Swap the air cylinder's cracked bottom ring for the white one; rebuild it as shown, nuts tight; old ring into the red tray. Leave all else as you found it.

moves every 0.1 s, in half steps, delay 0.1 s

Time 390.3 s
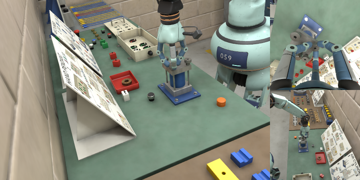C533 R515603432499600499406499466019t500483646i516505646m487513646e567487477

R500500500500610500500t500510495i482499492m510485492
R499498501500606500500t500512494i479502491m510481491
R499498501500576500500t500514493i477503490m510477490
R500498503500534500500t500515492i476504489m510475488
Ri476505490m510474488
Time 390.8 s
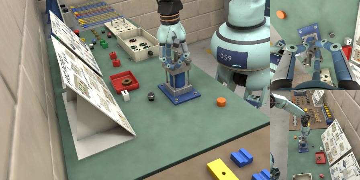C533 R515604431500600500412500547018t500484646i516500644m490516645e567487477

Ri476506490m509473488
Rt500514493i479503491m511476489
Rt500506497i492499497m506490496
Rt500499500i501500500m500501500
Rt500497500i502502500m498501500
Rt500496500i503504500m495502500
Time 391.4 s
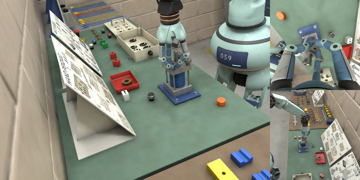C533 R515603431500600500412500548021t500482646i518499645m491517645e567487477

R501480501t500496500i502504500m495501500
R500452500t500498500
R503438500t500499500i502502500
R506440497t500498500i502506501m495498501
R523460489t500493500i505509501m491498501
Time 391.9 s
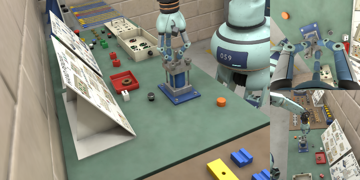C533 R516593432499600499412500548028t500478646i521504645m485518645e571485480

R543484479i504509501m491498501
R563512468t500495501i503506501m494499501
R579534461m497499501
R585552461
R580562463i500501500m499499500
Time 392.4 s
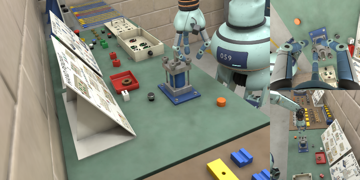C533 R531594424499600500412499548041t500471647i525513646m476515647e577482479

R577570463
R572576465
R559580472
R547584477
R532576484
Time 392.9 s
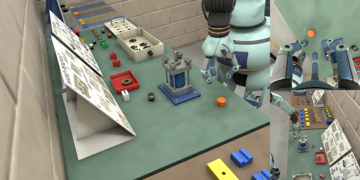C533 R550615415499600500412499548042t500471647i525514646m475514647e578487468

R516560493
R506536497
R503514500
hold
hold
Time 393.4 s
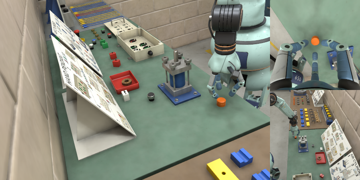C533 R553626413500600500412500548042t500471647i525514646m475514647e576493460

R499522499
R497542497
R497542497
R499532499t500506500i496498500m504497500
R500516500
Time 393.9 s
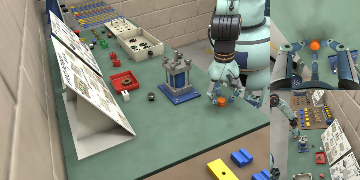C533 R553633413500600500412500548041t500471647i525514646m475514647e574497456

R500506500500502500500t500506500i496498500m504497500
R500500500t500506500i496498500m504498500
R500500500500498500500t500506500i496498500m504498500
R500500500500498500500t500506500i496498500m504498500
Rt500502499i499499499m501499499
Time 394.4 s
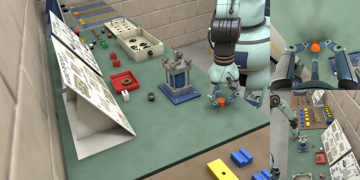C533 R553635413500600500412500547027t500480647i519511647m480511647e573499455

Rt500507497i492495496m509494496
R500500500t500513493i484490491m516490491
Rt500517492i480488489m521487488
hold
R500496500
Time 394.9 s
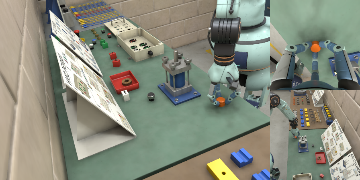C533 R553635413500600500412500548024t500482646i518510646m482511646e573499455

R499474501
R496450504
R487428512
R478418521
R468412527
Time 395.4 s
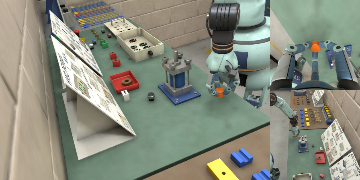C533 R551623415500600500412500548024t500482646i518510646m482511646e576493461

R459416533
R451420538
R448424544
R445430546
R441434551
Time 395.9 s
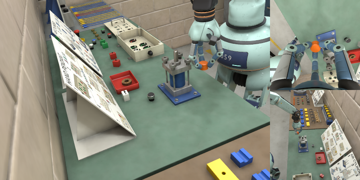C533 R539600425500600499412500548024t500482646i518510646m482511646e579483477

R435438553
R435446553
R443460548
R452478540
R468500525
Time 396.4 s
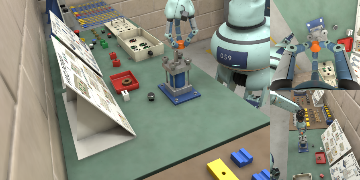C533 R522586439500600499412500548024t500482646i518510646m482511646e579479487

R486516511
R496514504
hold
hold
hold
R503510497t500516492i481490490
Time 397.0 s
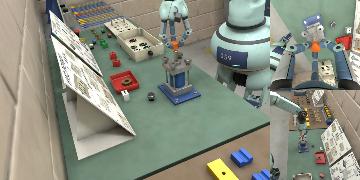C533 R519588441500600500412500548024t500482646i518510646m482511646e577479488

R504518496
R503522497
R500520500
R500512500
hold
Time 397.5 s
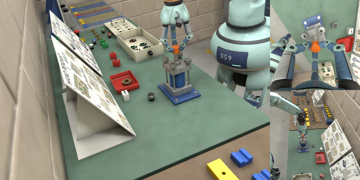C533 R520592441500600500412500548024t500482646i517511646m482511646e576480486

hold
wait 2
Rt500524486i471483481m530481479
Rt500533477i462478467m540476464
R500508500t500534476i461477466m540476463
R500516500
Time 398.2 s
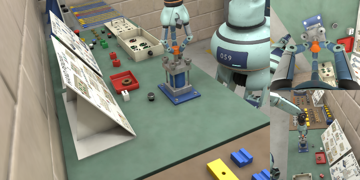C533 R520593441500600500412500548023t500483646i517511645m482511646e575480486

R500522500m540475463
R500528500m539475464
R500534500i462477466m540476465
R500540500
R500540500
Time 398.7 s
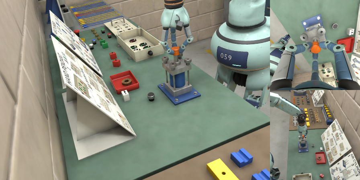C533 R520595441499600499412499548022t500484645i516511644m482511645e575481485

hold
hold
R500524500
R500512500
R500500500
R500492500
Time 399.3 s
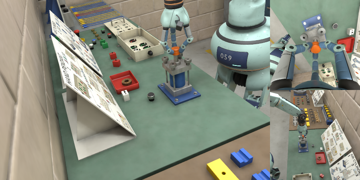C533 R520594441499600500412500548022t500484644i516511644m482512645e575481485

R500492500
R500492500
hold
hold
R501500501
R501502501t500526485i469481477m532480476
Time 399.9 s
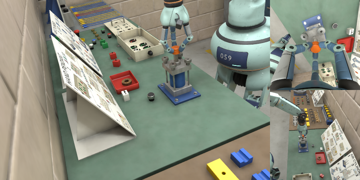C533 R520593441500600500412500548022t500483645i517511644m482512645e575481486

R500502500t500509496i488493494m513492494
Rt500499500i501500500m499500500
Rt500497499i502502500m498502500
R500494500t500496500i503502500m496502500
R501476501t500489500i508505500m492504500
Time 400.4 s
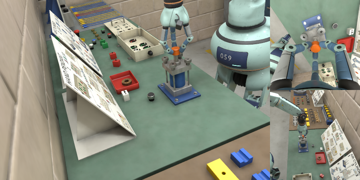C533 R520594441500600500412500548028t500480646i519512645m480513646e575481486

R503454503t500490501i508504501
R511444509t500493501i505502501m496502500
R521446519t500493501i506503501m495502501
R539456535t500492501i507503501m494503501
R557466548
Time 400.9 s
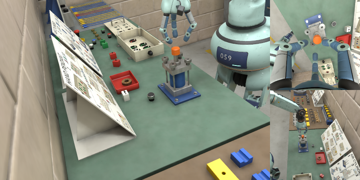C533 R522583443499600500412500548047t500469646i527516646m473516646e581477491

R568472557m496502500
R566476559
R552482547
R540486534
R521494516
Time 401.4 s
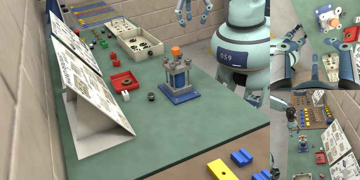C533 R538575457499600499412499548059t500462647i533518647m467519647e599472505

hold
hold
hold
R500500500
hold
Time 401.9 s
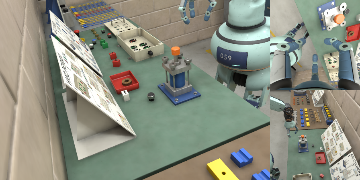C533 R541574459500600500412500548060t500462647i533518647m467519647e601471507

hold
hold
hold
hold
hold
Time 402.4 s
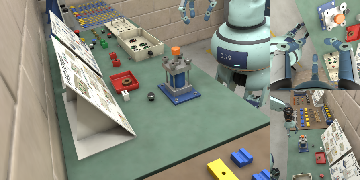C533 R541574459500600500412500548060t500462647i533518647m467519647e601471507

hold
hold
hold
hold
hold
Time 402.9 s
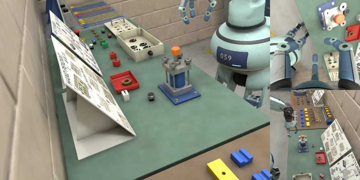C533 R541574459500600500412500548060t500462647i533518647m467519647e601471507

done
